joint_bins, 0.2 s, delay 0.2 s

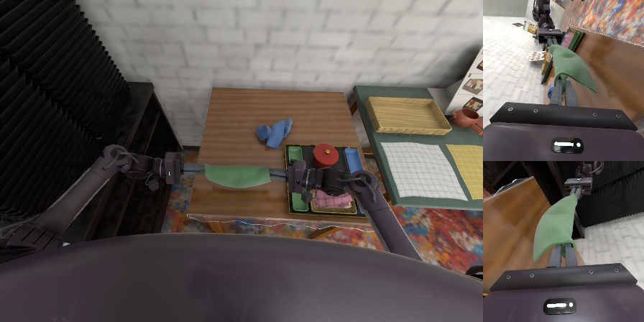R joints -5 29 -9 94 -62 10 115, 427 -77 826, 28 91 -31, 38 19 91, 7. L joints 9 43 -22 76 -70 35 108, 427 161 825, 12 -97 -22, -36 16 -92, 5. Torso joints 739. Base. Head 3 60. Camera 121 4 1433, 50 3 -87, 5 -100 0

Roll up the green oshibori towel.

130 126 128 126 122 119 154 9 128 126 128 124 123 124 150 13 128 128 128 128 128 128
